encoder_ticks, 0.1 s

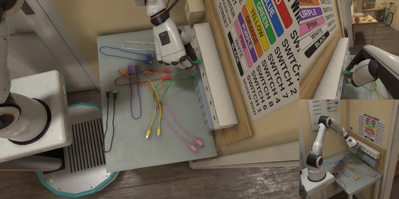R joints -25 31 99 146 -79 20, 697 63 242, 61 -16 -78, -29 -96 -3, 0, tips 18 54 175, 22 83 179, 10 64 90, -15 61 80, -32 59 73. Torso joints 556. Camera 451 -270 920, 7 32 -95, 97 -24 -1
1763,2401,3171,3704,1155,2277,0,18,54,175,22,83,179,10,64,90,-15,61,80,-32,59,73,556

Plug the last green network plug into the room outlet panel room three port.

1765,2410,3160,3700,1157,2276,0,26,81,165,28,52,166,10,64,89,-15,62,79,-31,59,73,556
